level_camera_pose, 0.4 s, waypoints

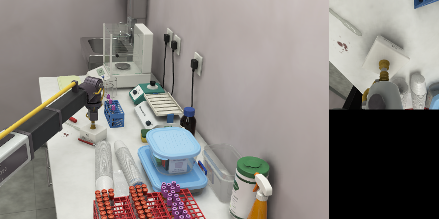R -241 861 1592, -1 100 0, 97 1 25, 0. Camera 913, 3 43 90, 100 -7 0
R440715648499600500597501525000

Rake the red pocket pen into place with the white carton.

R440715642499600500599501486000
